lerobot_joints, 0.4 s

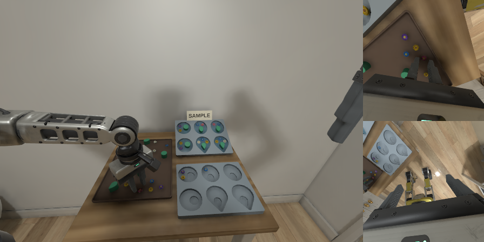R joints 140 37 -102 102 -47 101 -115, 344 -138 334, 0 0 -100, 0 -100 0, 110. L joints 102 78 -112 132 85 -80 -53, 315 292 36, 0 0 -100, -96 28 0, 23. Torso joints 332. Base. Camera 121 40 431, 78 39 -49, 44 -90 0
{"right_j1.pos": 140.4, "right_j2.pos": 37.1, "right_j3.pos": -101.8, "right_j4.pos": 102.2, "right_j5.pos": -47.1, "right_j6.pos": 100.7, "right_j7.pos": -115.0, "right_grip.pos": 100, "left_j1.pos": 101.5, "left_j2.pos": 78.0, "left_j3.pos": -111.9, "left_j4.pos": 131.7, "left_j5.pos": 84.5, "left_j6.pos": -80.4, "left_j7.pos": -52.6, "left_grip.pos": 21, "t1.pos": 331.8, "forward.pos": 0.0, "left.pos": 0.0, "turn_left.pos": 0.0}

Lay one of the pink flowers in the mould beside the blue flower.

{"right_j1.pos": 140.4, "right_j2.pos": 37.1, "right_j3.pos": -101.8, "right_j4.pos": 102.2, "right_j5.pos": -47.1, "right_j6.pos": 100.7, "right_j7.pos": -115.0, "right_grip.pos": 100, "left_j1.pos": 99.0, "left_j2.pos": 77.5, "left_j3.pos": -113.1, "left_j4.pos": 131.1, "left_j5.pos": 81.8, "left_j6.pos": -77.8, "left_j7.pos": -52.3, "left_grip.pos": 21, "t1.pos": 331.8, "forward.pos": 0.1, "left.pos": 0.0, "turn_left.pos": 0.0}
